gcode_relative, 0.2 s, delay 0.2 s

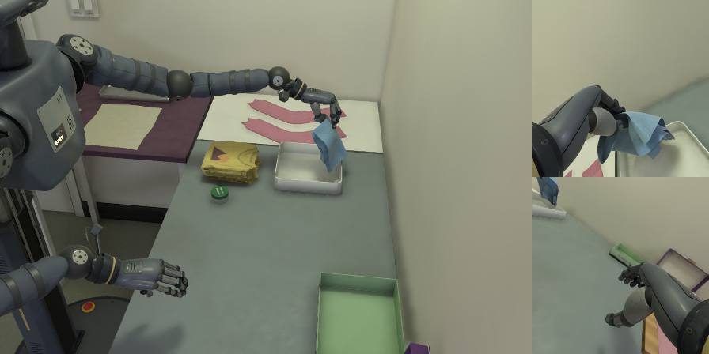R 401 -207 107, 33 21 -92, 91 17 37, 72, tips 15 3 124, 21 90 125, 4 90 125, -13 91 122, -27 91 109. L 770 430 194, 41 -9 -91, -91 -3 -41, 1, tips 15 -35 126, 22 -51 126, 4 -52 127, -13 -48 122, -28 -49 109. Base. Camera 718 -981 1042, -9 79 -60, 99 12 1

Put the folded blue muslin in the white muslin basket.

T1 G91 G1 X0.0 Y0.0 Z0.0 A0.0 B0.0 C0.0 S71.8
T2 G91 G1 X-10.0 Y-1.2 Z-14.9 A0.3 B-2.1 C0.0 S0.0
